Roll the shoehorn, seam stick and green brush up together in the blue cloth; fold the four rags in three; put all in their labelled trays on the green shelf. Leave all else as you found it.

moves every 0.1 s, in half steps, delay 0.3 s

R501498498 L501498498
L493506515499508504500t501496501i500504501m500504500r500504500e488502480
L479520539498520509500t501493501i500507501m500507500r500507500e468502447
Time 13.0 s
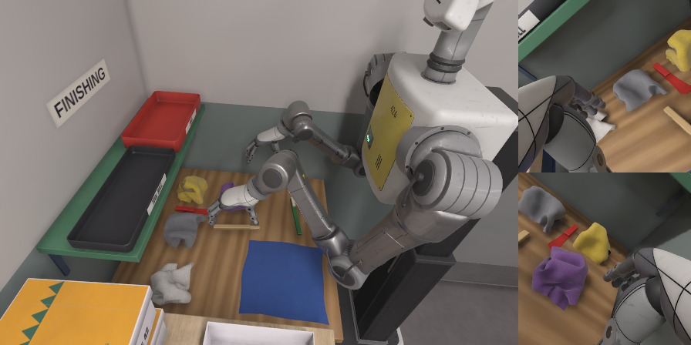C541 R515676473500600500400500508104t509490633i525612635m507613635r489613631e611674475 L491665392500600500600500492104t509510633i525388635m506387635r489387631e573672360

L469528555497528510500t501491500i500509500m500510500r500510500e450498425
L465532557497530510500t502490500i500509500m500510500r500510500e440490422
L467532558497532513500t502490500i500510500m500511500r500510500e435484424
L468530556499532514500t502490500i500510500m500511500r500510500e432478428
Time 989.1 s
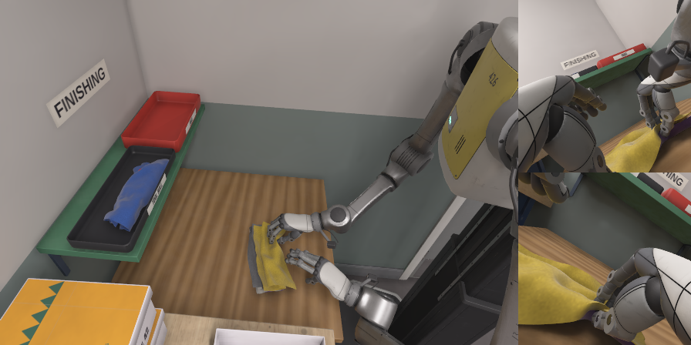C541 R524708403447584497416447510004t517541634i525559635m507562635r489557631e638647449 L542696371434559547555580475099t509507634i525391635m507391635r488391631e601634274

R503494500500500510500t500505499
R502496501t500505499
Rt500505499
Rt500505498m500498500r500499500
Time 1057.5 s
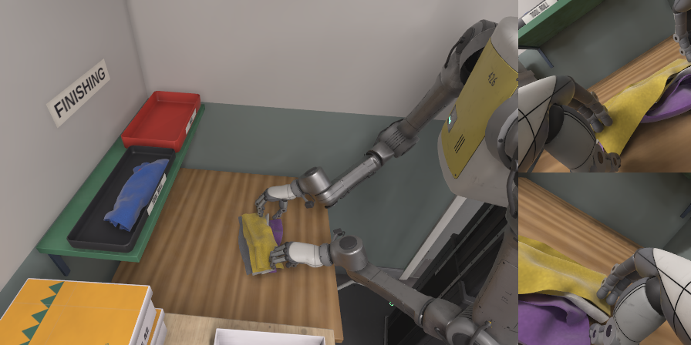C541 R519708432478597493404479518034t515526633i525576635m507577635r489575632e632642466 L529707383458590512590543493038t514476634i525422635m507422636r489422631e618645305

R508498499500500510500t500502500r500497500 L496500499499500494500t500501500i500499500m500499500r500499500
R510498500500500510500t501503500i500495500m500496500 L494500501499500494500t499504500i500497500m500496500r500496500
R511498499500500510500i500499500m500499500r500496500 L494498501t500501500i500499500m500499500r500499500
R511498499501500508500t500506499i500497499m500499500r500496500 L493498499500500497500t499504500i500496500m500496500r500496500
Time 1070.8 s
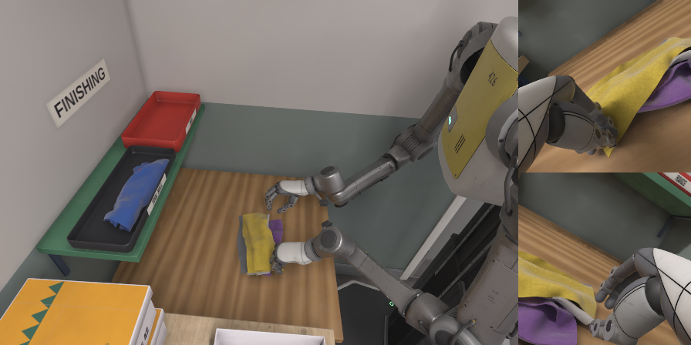C541 R525700433461592494409463518023t515532634i525570635m507570635r489571631e647643463 L529710382487599510599514492000t518451635i526443637m506447635r489449632e610646305

L507482501502500514500
L508480499502500514500t500502499i499501499
L507480498503500512500i501499500m500499500
L507484498503500510500
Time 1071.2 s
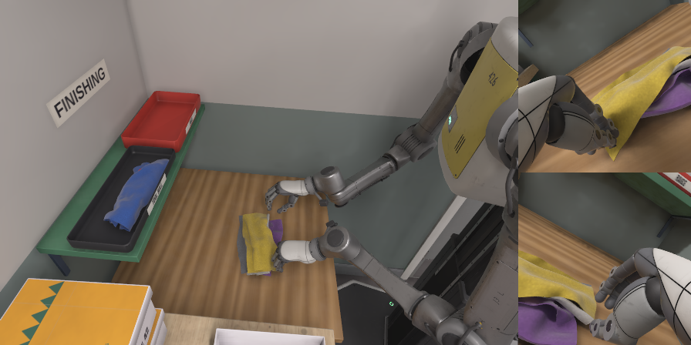C541 R525700433461592494409463518023t515532634i525570635m507570635r489571631e647643463 L529706382479597510597522492000t518453635i526444636m506447635r489448631e613645304

Lt501496499i500499500
Lt501495499i500499500
hold
hold
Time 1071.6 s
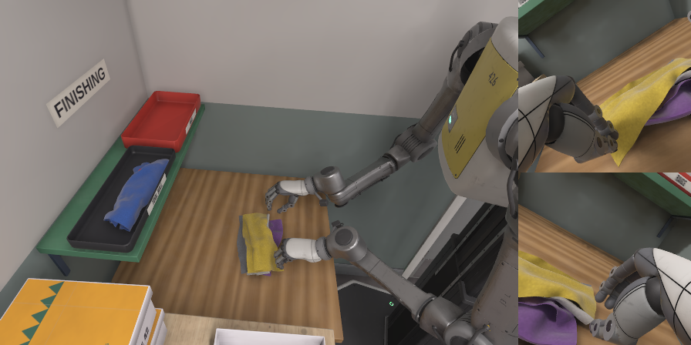C541 R525700433461592494409463518023t515532634i525570635m507570635r489571631e647643463 L530703382470595511595531493000t517457635i525447635m507446635r489445632e616645303

Lt501496499i501498500
Lt501497499
hold
Li500497500
hold
hold
Li501498500
Lt501496498i501498500
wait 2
Lt501495499m500501500
Li500499500
Li500498500
Lt501497499
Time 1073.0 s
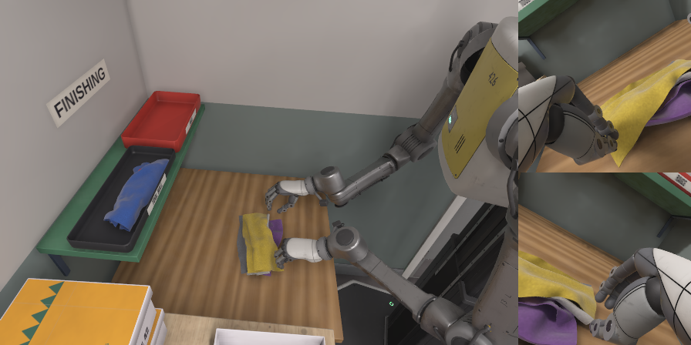C541 R525700433461592494409463518023t515532634i525570635m507570635r489571631e647643463 L530702382470595512595531493000t517457635i525447635m507446635r489445632e616645302

Li501497500
hold
Li501498500
Li501497500
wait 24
L500498500498500496500t500499499i501495501m500499500r500499500e490502500
L499498502498500493500t499507500i503488502m500491501r500491501
L496498502497500490500t497518500i501477502m500482501r500481501
L497498500499500489500t497521499i502475500m500480500r500478500
L499500502500500490500t498515499i500483498m500485499r500486499
L500500500499500492500i499492498m500492499r500494499
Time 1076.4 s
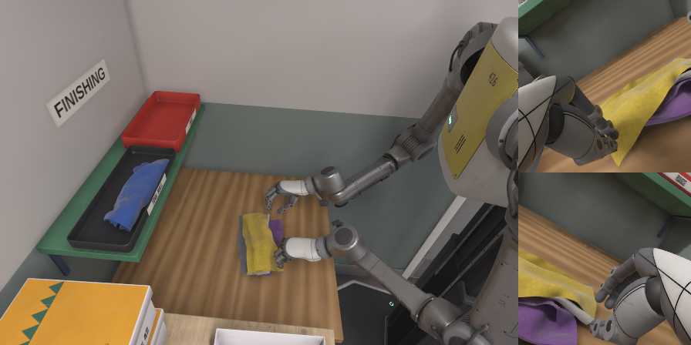C541 R525700433461592494409463518023t515532634i525570635m507570635r489571631e647644463 L530702382472595511596529492000t517459634i526445636m507444635r489442632e615645302

L500500500497498490500t500501500
L499500502497500490500
L499500502497500490500i499501500
L500500500497500490500
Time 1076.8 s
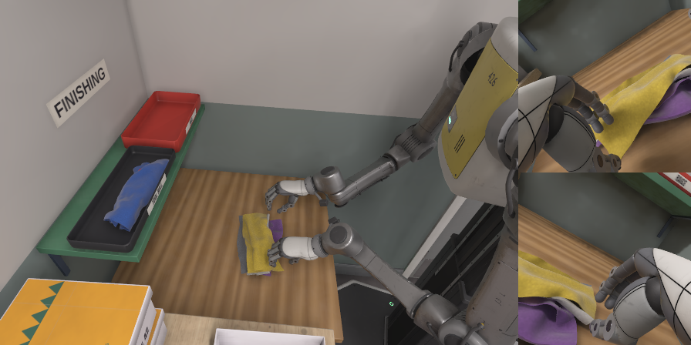C541 R525700433461592494409463518023t515532634i525570635m507570635r489571631e647644463 L530703383479597510597522492041t514479634i527420636m507423635r489421631e613645304

L500502500500500490500
L500502500500500490500t500499501
L500502500497500490500
L500502500497500490500t500499500
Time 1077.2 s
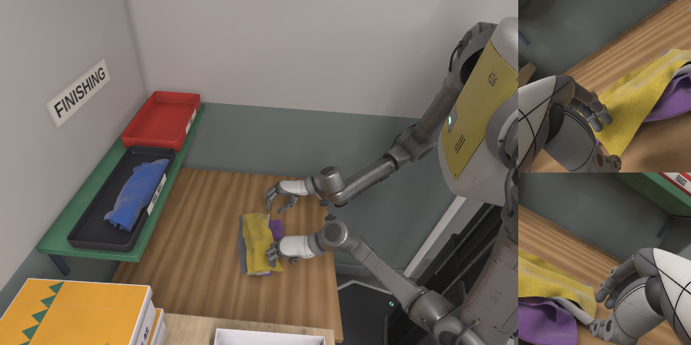C541 R525700433461592494409463518023t515532634i525570635m507570635r489571631e647644463 L530703383486599508599514492041t514478634i525421636m507422635r489421631e612646305

L500506500
L501512498
L501518498e490500497
L501522498e482498494
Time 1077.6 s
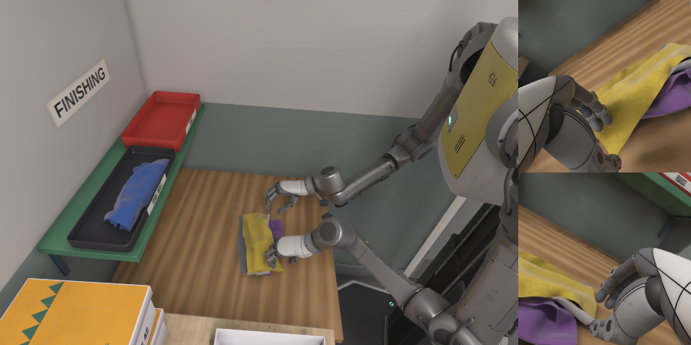C541 R525700433461592494409463518023t515532634i525570635m507570635r489571631e647644463 L530704383494600508599507492040t514477634i525421636m507422635r489421631e610646306

L501524498e485498496
L501520498e492500501
L500516500e488500499
L502512501e484500495
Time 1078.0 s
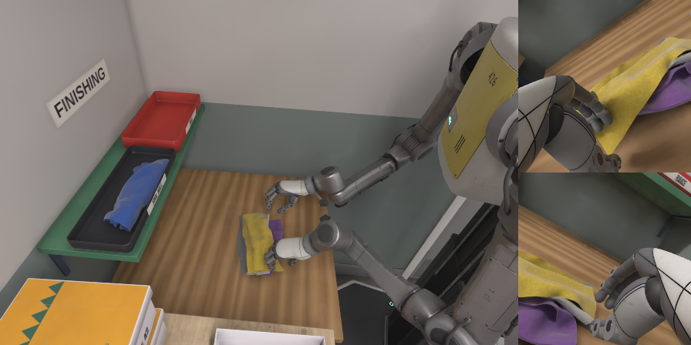C541 R525700433461592494409463518023t515532634i525570635m507570635r489571631e647643463 L529707383494600507599506492040t514477634i525421636m507422635r489421631e608646306

L503508500e488500496
L502508497
L501508498m500499501
hold
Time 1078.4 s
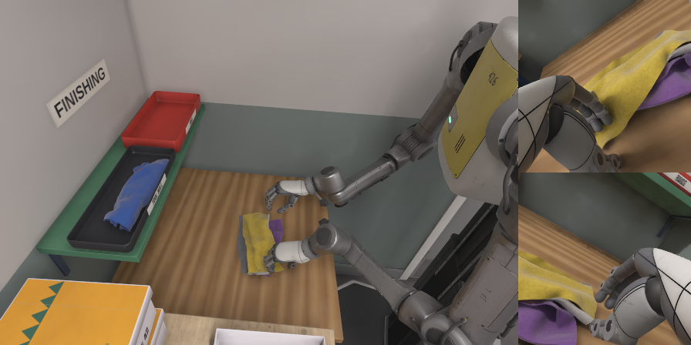C541 R525700433461592494409463518023t515532634i525570635m507570635r489571631e647643463 L529711383494600507599507492040t514477634i525421636m507422635r489421631e605646305

L501508498t500501501
Li500501500
hold
Lt500500501i500502500m500502500r500502500
Lt501497500i500504500m500504500r500504500
Lt500495499i500504499m500502499r500507500
Lt501486497i499508498m500504499r500506500
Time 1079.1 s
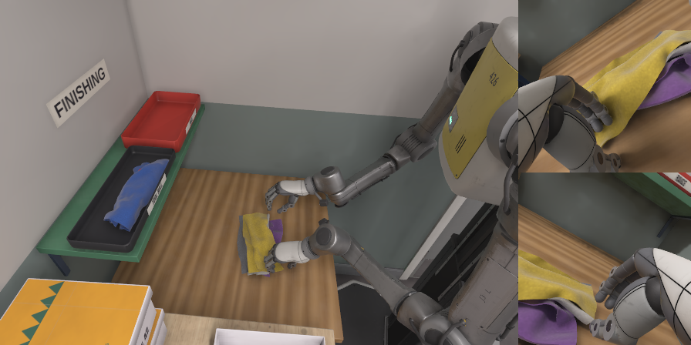C541 R525700433461592494409463518023t515532634i525570635m507570635r489571631e646643463 L529711383495600508599506492039t514476634i525422636m507422635r489421631e604646305

Lt502479495i499511498m500505499r500504500
Lt502478495i499509498m500505499
Lt500487497i499506499m500504499r500503500
Lt497515504i501490502m500496502r500496500
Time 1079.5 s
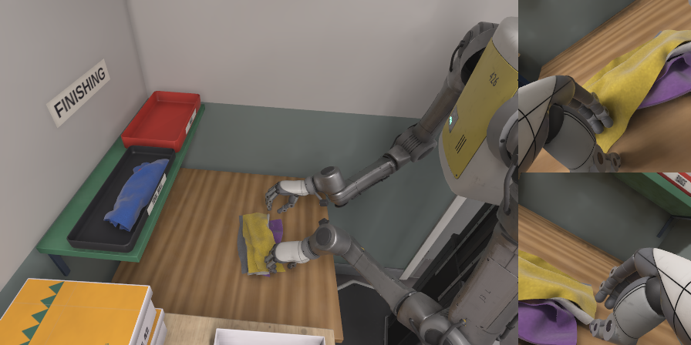C541 R525700433461592494409463518023t515532634i525570635m507570635r489571631e647644463 L530712383495600508600506492034t514476634i525426635m507425635r489427631e604646305

Lt496521505i501487503m500495503
Li502487503m500494503
Lt498513502i501493501
Lt499502501i500504500m500503500r500504500
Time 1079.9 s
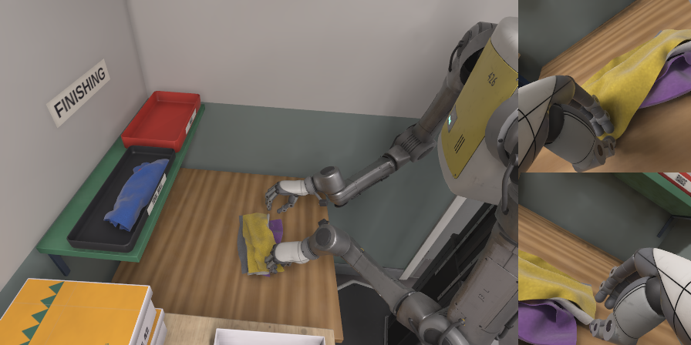C541 R525700433461592494409463518023t515532634i525570635m507570635r489571631e647644463 L529712383494600507599506492007t518456630i524436633m507430633r489430631e605646305

Lt500500501i500504499m500502499r500506500
Lt500493499i499508499m500504499
Lt501485496i499509497m500505498r500503500
Lt502481494i499511497m500506498
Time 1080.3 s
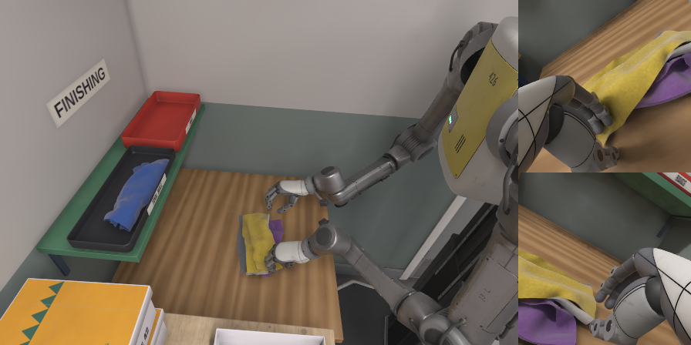C541 R525700433461592494409463518023t515532634i525570635m507570635r489571631e647643463 L529712383494600508599507492029t515469633i525423636m507425636r489425631e605646305

Lt501484495i499508498r500502500
Lt499495498i500503499r500502500
Lt498503502i500500501m500501501r500502500
Lt497518506i501493503m500496503r500497500
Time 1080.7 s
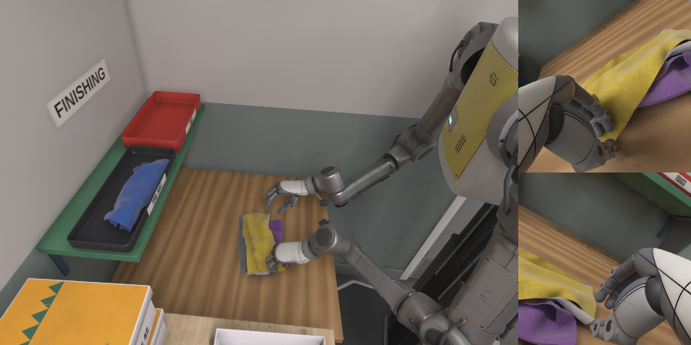C541 R525700433461592494409463518023t515532634i525570635m507570635r489571631e647644463 L529712383494600508599506492006t518455630i524435633m507432633r489432631e605646305

Lt497513505i501496502m500498502r500501500
Lt498506503m500497502r500502500
Lt500496499i500504499m500501500r500504500
Lt500489496i499508498m500503499r500503500
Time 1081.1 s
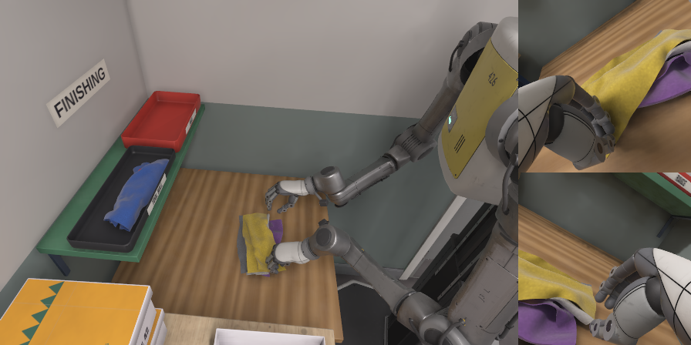C541 R525700433461592494409463518023t515532634i525570635m507570635r489571631e647644463 L529712383494600508599507492005t518456631i524436634m507433633r489433631e605646305

Lt500489496m500504499
Lt500495498i499503499m500502500r500502500
Lt497514504i501495502m500499502r500497500
Li501494502m500498503
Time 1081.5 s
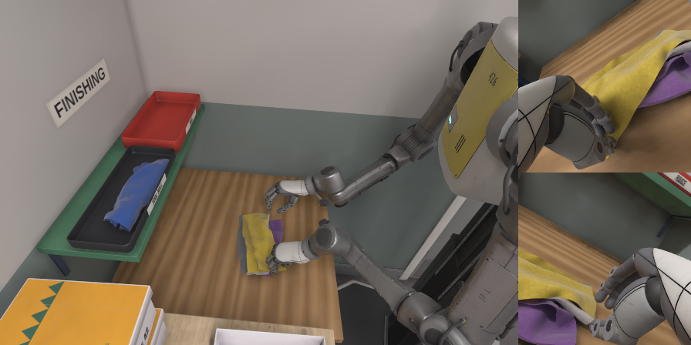C541 R525700433461592494409463518023t515532634i525570635m507570635r489571631e647644463 L529712383494600508599506492001t518454631i524438634m507434634r489436631e605646305

Li501493502
Lt498510503i501494502m500497503
Lt498510502
Lt498511503m500496502
